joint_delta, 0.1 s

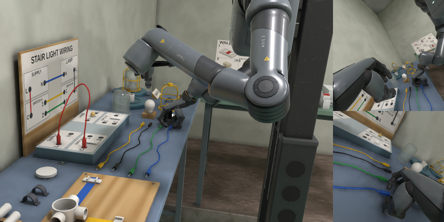R joints -27 40 -45 115 -31 -55 90, 320 -195 848, 2 11 -99, 92 -38 -2, 9, tips 17 28 108, 26 64 109, 6 44 75, -13 40 66. L joints -8 46 -11 135 96 -57 -41, 382 73 1104, -3 -57 -82, -29 79 -54, 27, tips 17 -25 124, 26 -69 125, 6 -69 125, -13 -40 67. Torso joints 833. Base. Camera 193 1232 1366, 10 -95 -30, -99 -12 6

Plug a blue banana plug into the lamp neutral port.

R501500500498502500499499t500502500i499498500m500500500r500500499 L501500500500500500501501t500500501i500500500m500499500r500500500 B500500500
